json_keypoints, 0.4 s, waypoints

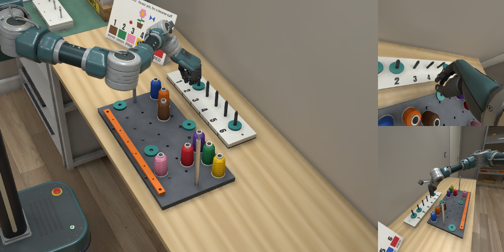R 611 -233 958, -1 1 -100, 82 -57 -1, 2, tips 15 36 124, 24 53 126, 6 53 126, -10 40 66, -21 39 59. Base. Camera -128 -1621 2140, 35 66 -67, 89 -45 2
{"arm": {"points": [612.3, -234.2, 1078.5, 602.4, -227.2, 958.6, 620.5, -239.7, 958.4], "thumb": [15.3, 36.4, 124.3], "index": [24.3, 53.3, 126.1], "middle": [6.1, 53.4, 125.8], "ring": [-9.8, 40.1, 66.1], "little": [-21.1, 39.3, 59.3]}, "base": [0.0, 0.0, 0.000]}

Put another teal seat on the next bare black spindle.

{"arm": {"points": [605.2, -250.3, 1084.3, 584.1, -233.3, 964.6, 624.4, -265.4, 964.0], "thumb": [15.4, 21.5, 124.4], "index": [25.0, 73.2, 126.9], "middle": [6.2, 73.0, 125.5], "ring": [-9.9, 40.5, 66.5], "little": [-20.9, 39.3, 59.4]}, "base": [0.1, 0.0, 0.000]}
